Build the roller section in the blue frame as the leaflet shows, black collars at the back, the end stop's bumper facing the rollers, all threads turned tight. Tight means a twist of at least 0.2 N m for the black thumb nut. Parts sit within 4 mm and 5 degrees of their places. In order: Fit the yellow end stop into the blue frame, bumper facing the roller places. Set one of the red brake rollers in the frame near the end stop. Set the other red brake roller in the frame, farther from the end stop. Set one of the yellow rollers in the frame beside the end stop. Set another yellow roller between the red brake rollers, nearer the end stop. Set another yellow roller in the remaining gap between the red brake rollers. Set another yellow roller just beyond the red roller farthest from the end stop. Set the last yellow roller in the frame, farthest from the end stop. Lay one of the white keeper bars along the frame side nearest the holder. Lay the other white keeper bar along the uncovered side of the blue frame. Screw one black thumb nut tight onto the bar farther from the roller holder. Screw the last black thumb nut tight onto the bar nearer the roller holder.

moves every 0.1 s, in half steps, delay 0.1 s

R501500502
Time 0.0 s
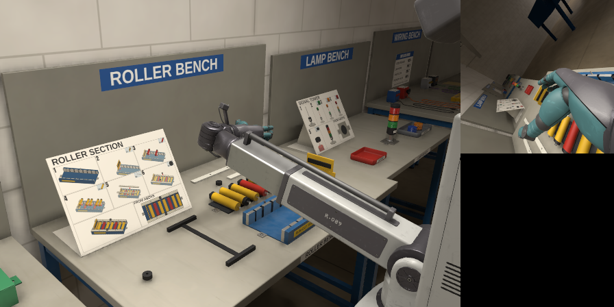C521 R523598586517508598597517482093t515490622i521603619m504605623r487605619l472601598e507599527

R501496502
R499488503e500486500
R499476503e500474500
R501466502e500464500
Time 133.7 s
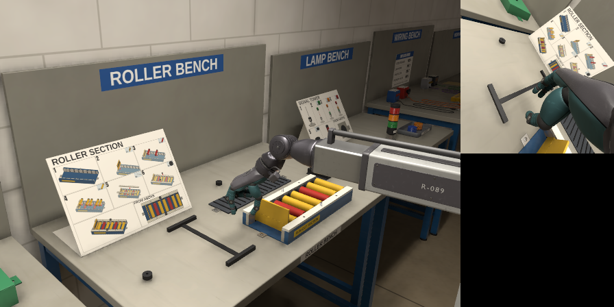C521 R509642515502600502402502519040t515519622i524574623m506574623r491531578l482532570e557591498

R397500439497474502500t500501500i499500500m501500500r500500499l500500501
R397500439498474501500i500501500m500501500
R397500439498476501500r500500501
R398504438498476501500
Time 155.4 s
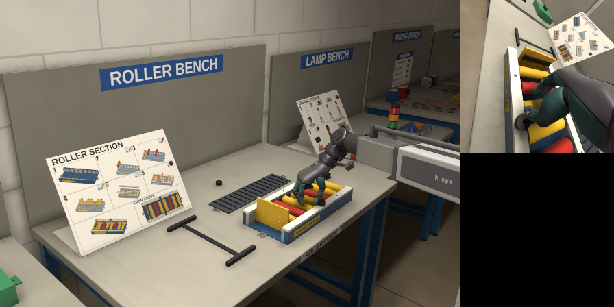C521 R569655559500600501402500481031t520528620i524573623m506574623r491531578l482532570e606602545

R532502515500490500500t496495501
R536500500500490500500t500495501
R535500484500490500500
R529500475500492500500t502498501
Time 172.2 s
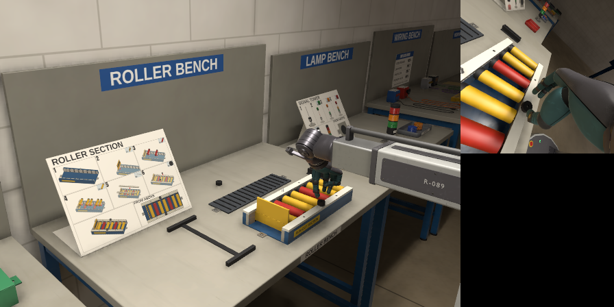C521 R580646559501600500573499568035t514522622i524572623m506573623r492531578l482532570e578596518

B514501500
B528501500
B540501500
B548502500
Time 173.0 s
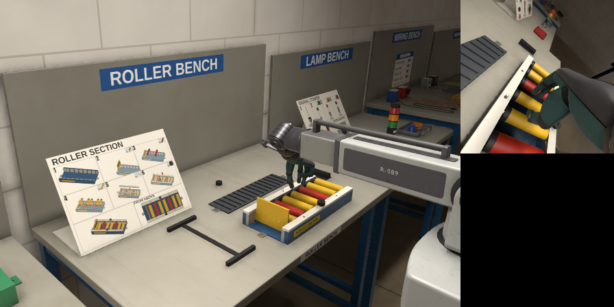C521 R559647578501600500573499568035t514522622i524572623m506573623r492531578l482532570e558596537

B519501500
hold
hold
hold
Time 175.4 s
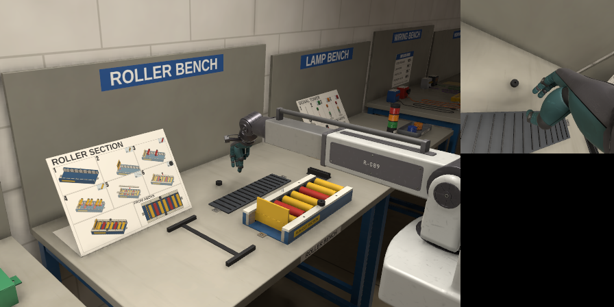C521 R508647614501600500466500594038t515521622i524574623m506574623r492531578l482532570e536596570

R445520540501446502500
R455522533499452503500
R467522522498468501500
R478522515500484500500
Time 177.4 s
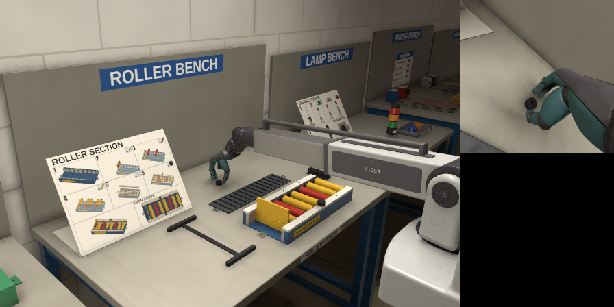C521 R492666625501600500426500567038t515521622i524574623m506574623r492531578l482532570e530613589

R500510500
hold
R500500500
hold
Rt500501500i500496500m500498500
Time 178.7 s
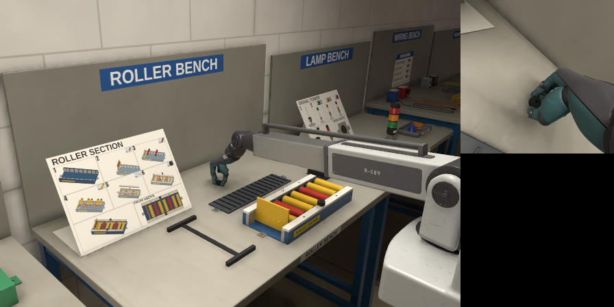C521 R492669625501600500426500567020t515529622i524563623m506565623r492531578l482532570e530616589

R501488502t501515494i499492498m500492496r500499496l502499496
R502474499t501511497i499494499m500494498r500499496l501499496
R508454494t501513496i499493499m500493498r500499496l501499496
R518436488499496503500t501514495i499492498r500499496l501499496
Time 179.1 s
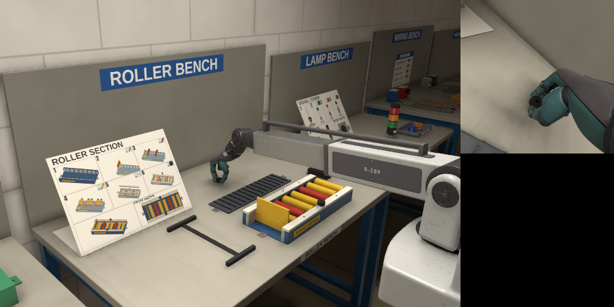C521 R492665624501600500426500567018t515530621i524563623m506565623r492530574l483531564e530613589

R538428477498492501500t501513496i499493499r500499496l501500496
R559426465500490500500t501510497i499495499m500495498r500499496l501500497
R574442453500488500500r500499496l500500497
R585460443500488500500t501511497r500499496l500500498
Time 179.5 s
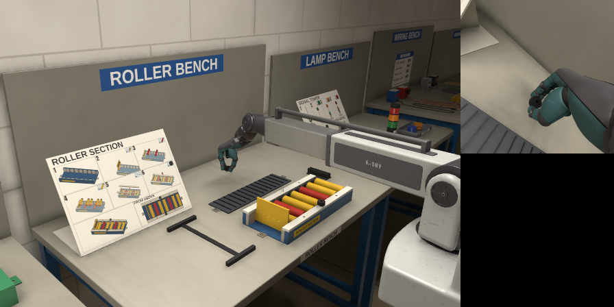C521 R502650618500600501422499563018t515530622i524562623m506564623r492529569l484530560e539600584

R594476439499490498500r500500496
R596486438499490498500t501509497r500500496l500501499
R597494437499490498500i499496499m500496498
R596500438499490498500t501508497r500500497
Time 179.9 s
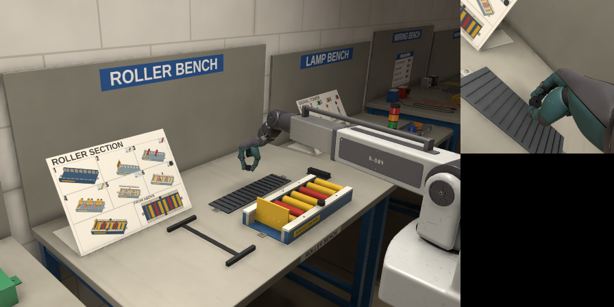C521 R522644604500600501417499556019t515529622i524562623m506564623r492528566l483531557e558594572

R597506437497490499500
R594510439497490499500t501512497i499495499m500495499
R581518448499492498500t502516495i499493499m499493498
R566526458499492498500t502519494i499491498m499491497
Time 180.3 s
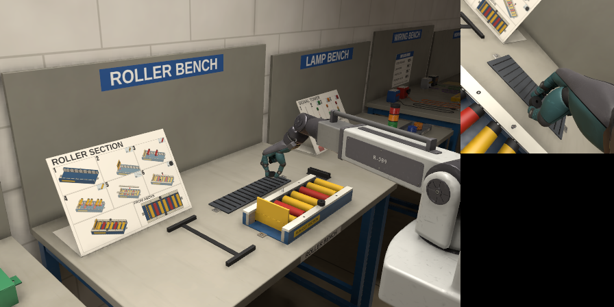C521 R543646591500600501414499550019t515530622i523562623m506564623r492528564l483531557e578595559

R541526475t502517494i499492498m500492497
R518524488t501512497i499494499m500494498
R508514497t501508497i499496499m500496498l501500500
Rt500507498i500497499m500497498
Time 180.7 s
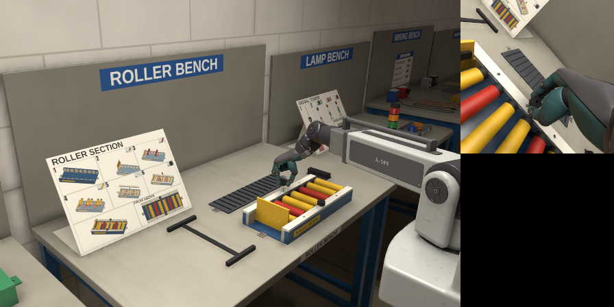C521 R551651585500600500412500548018t515530622i523562623m506564623r492528564l483531557e587599552

Rt500506498i500498499m500498499r499501499l501500501
Rt501507498l500500502
Rt501509497i499497499m500496499
Rt501510497i499496499l500500501
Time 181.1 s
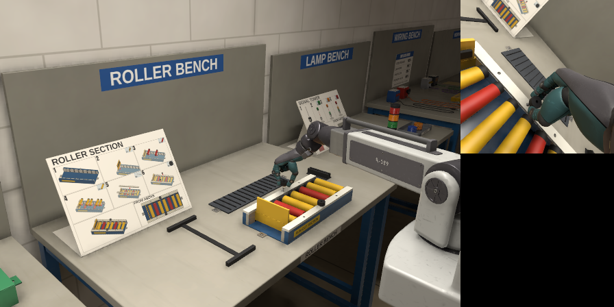C521 R551651586500600500412500548019t515529622i524562623m506565622r492529565l483531557e587599552

R498502501i499495499m500495498r500500498
Rt502514495i499492498m500492497
Rt502516495i499491498
Rm499492497l501500500
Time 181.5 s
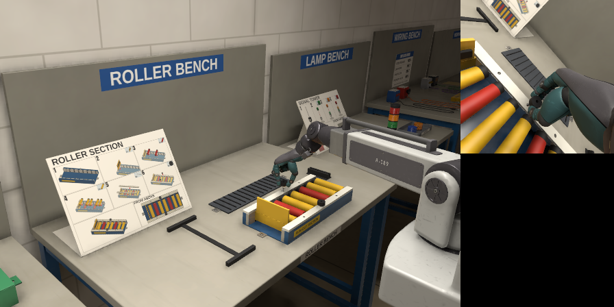C521 R551651586500600500412500548018t515530621i524562623m507565622r492529564l483531557e587599552

hold
Rt502515495
R498502501t501512496i498493498
R497508499t501511497i499494499m500494498
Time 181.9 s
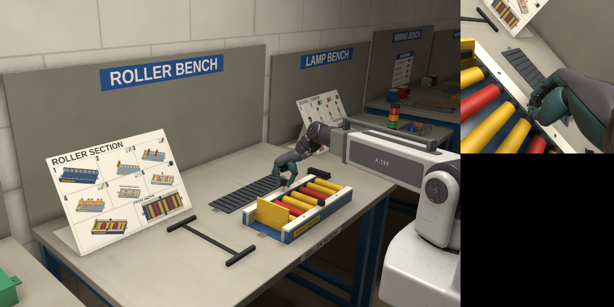C521 R551651586500600500412500548018t515530621i524562623m506564622r492529564l483531556e587599552

R497512499t501510497
R499512498t501512497
R500508500t501511497
Rt501510497i499495499m500495498
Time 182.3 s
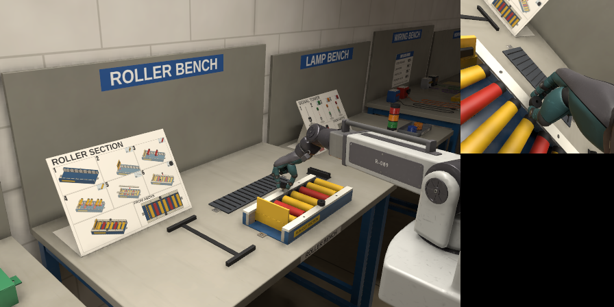C521 R551653585500600500412500548018t515530622i524562623m506564622r492529564l483531556e587601552

R499502503t501509498i499496499m500495499
Rt501507498m500496499
Ri499497499l501500501
R500502500t501505499i499498500m500497499r500501500l501500502
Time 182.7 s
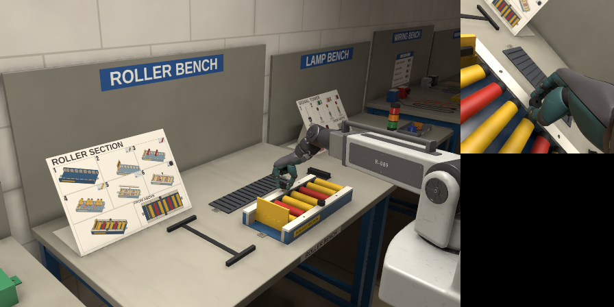C521 R550654585500600500412500548019t515529622i524562623m506564623r492529564l483531556e587601552

R500506500m500498499r500501501l501500503
R499508503500506500500t500504499r500500502l501500504
R499508503500520500500r499500502l500500504
R500506500500534500500l500500504
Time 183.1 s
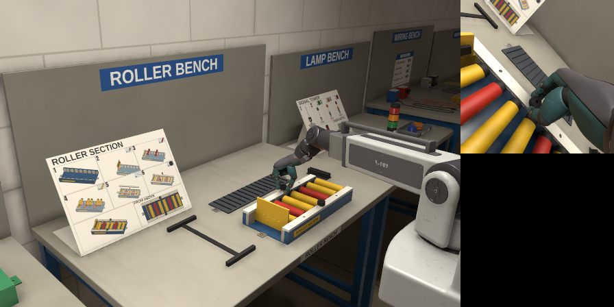C521 R550655585500600500414500551020t516529622i524563623m506565623r492529567l483531559e587602552

R500502500500546500500t500506498
R499502503500554500500t501508498i499496499m500495499r500500498l501500501
R499502503502556499500t501510497i499494499m500494498r500500496l501500499
R499502503502556499500t501509497l501500498
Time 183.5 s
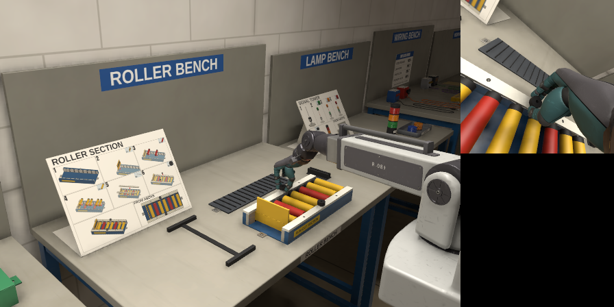C521 R550655585500600500438500579019t515530622i523563623m506565623r492529568l483531561e583603545

R499502503500556500500t501512496i499493498m500493497r500500496l501500498
R499502503500556500500t501513496r500500496
R499502503499556498500t501512497m500494498l501500499
R499502503500556500500t501516495i499492498m500492497
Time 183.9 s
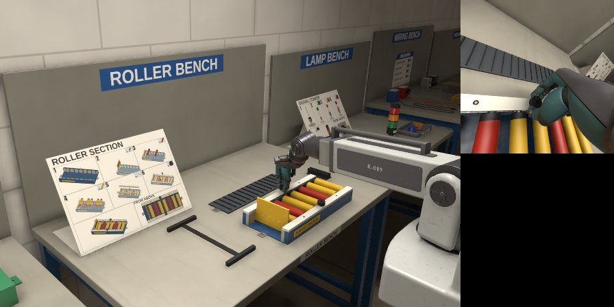C521 R550655585500600501471499596018t515530622i524562623m506564622r492529565l483531558e576603539

R499502503500558500500t502519493i498490498m499490497
R501502502500558500500
R499502503500556500500t502518494
R499502503499556498500t501515495i499492498m500493497
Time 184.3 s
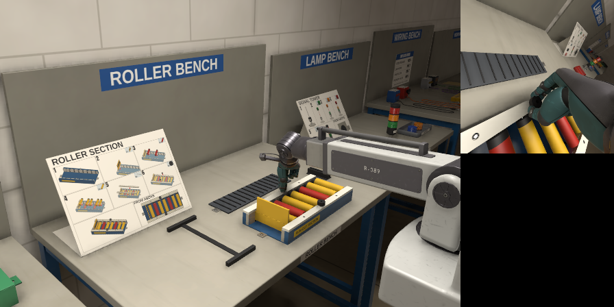C521 R550655586500600501520499598017t515530622i523561623m506564623r492529564l483531557e565603538

R501502502499556498500t501511497i499495499m501495498
R501502502500550500500t500508497i500497499m501496498
R501502502498540501500t500506499i500498500m500497499
R500502500498526501500t500504499i500499500m500498499r499500500l501500502
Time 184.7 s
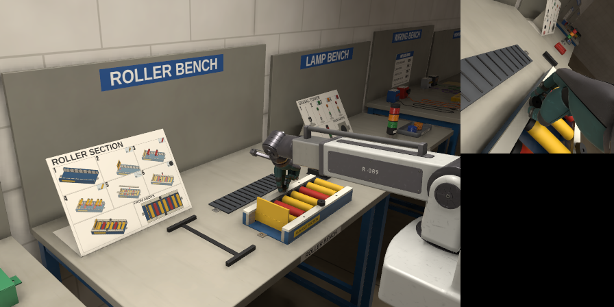C521 R550655586500600501556499583019t515529622i524561623m507564623r492529564l483531557e555603541

Rt501505499r499500501l501500503
R498502501499502498500r500500502l501500504
Rt501506498i499497499
Rt501507498m499496499
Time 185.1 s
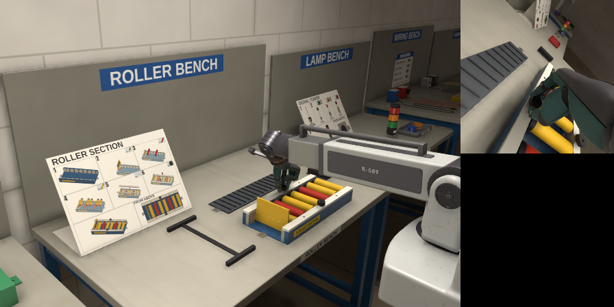C521 R550655586501600500563499578019t515529622i524562623m507565623r492529567l483530559e552603543

R502500503t501503499i500498499m500498499l500501500
R504500507t500499500i501500500m501500500l500500499
R508498509500498500500i500501500m500501500
R509496510500494500500t500501500i500502501m500502500
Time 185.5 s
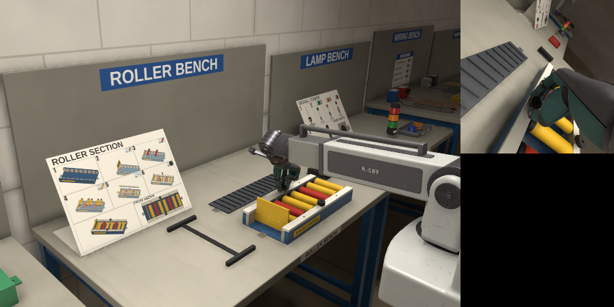C521 R551655586501600500562499578022t515527622i524562622m507565622r492529567l483531559e552603543

R509496510t500502499m500502500
R511498512500502500500t499503499i500502500m500502500
R507498514t499501499i500505500m500505500l500500501
R498498518500498500500t499501498i500511500m500508500r499500504l500501506
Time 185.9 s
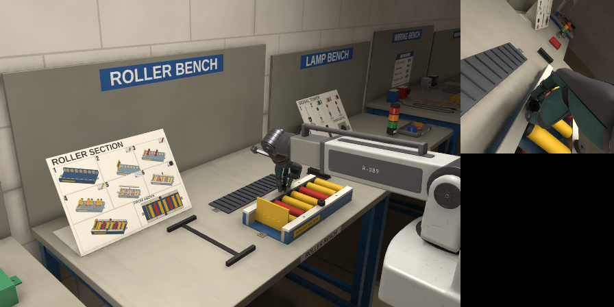C521 R552654588501600500562500579032t515518623i524564623m507567623r492529567l483530559e554602544

R494498523500492500500t499504498m500506500r499501507l500501505
R496500527500490500500t501506498i499505499
R503500527500490500500t502509498r500502506l500500505
R514500524500490500500t501511498r500501503l500500505
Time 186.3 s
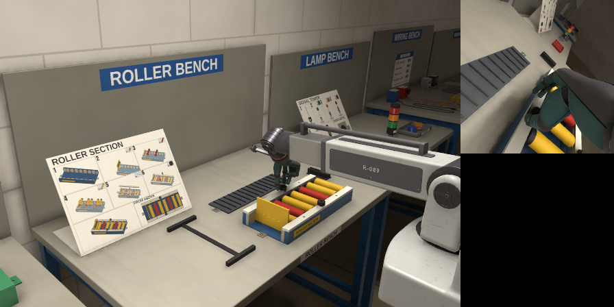C521 R551654592501600500557500582045t516514622i524574623m507574623r491530573l482531564e554602547

R522500519501490502500t498512498r500501504l500501506
R527500508500490500500t496510498l500501502
R527500497500490500500t493508498l500501502
R520502487500490500500t492502500l500501502
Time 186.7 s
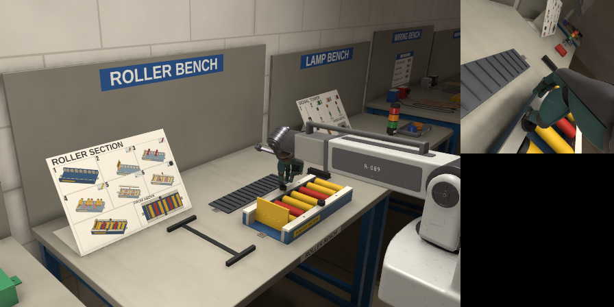C521 R555654595500600500552500586031t520527620i523573623m507574623r492531578l482532569e559602549

R510502479502490499500t493498501
R500502476502490499500t494494502
R491502480500490500500t497492502
R483502485498490501500t499490502
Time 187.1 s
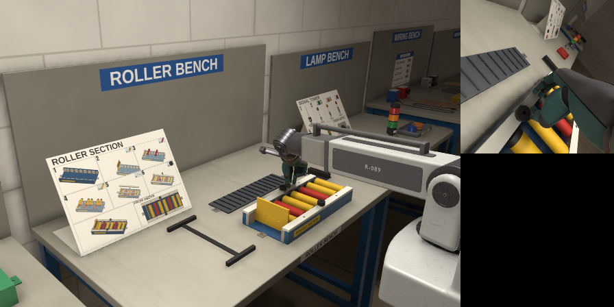C521 R557654590501600501545499589028t511530619i523573623m507574623r491531578l482532570e563602544

R478502493500490500500t502489502
R476502500500490500500t504489502
R475502505500490500500t507491502
R476500511500490500500t509496502
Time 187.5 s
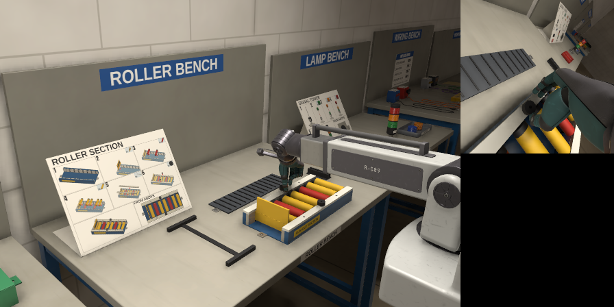C521 R553654589501600500538500592041t507518621i523573623m507574623r491531578l482532570e562602542

R481500518500490500500t509500501
R487500523500492500500t508504500
R496500527500492500500t505506500
R505500525501490502500t502508499
